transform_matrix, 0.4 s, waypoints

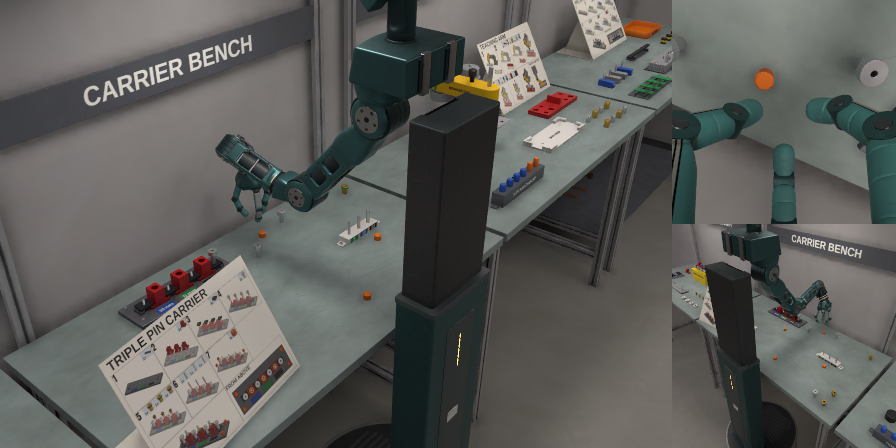R 554 -23 96, 0 0 -100, -4 100 0, 39, tips 0 -28 152, 25 14 153, -24 14 152. Base. Camera -856 1192 1174, 57 -64 -52, -75 -66 -1
matrix: -0.999 -0.035 -0.005 0.554 -0.035 0.999 0.001 -0.023 0.005 0.001 -1.000 0.096; gripper: 0.039; thumb: 0.000 -0.028 0.152; index: 0.025 0.014 0.153; middle: -0.024 0.014 0.152
base: 0.000 0.000 0.000

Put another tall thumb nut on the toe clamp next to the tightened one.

matrix: -0.999 0.053 0.001 0.571 0.053 0.999 -0.002 -0.125 -0.001 -0.002 -1.000 0.089; thumb: 0.000 -0.027 0.152; index: 0.024 0.014 0.152; middle: -0.023 0.013 0.152
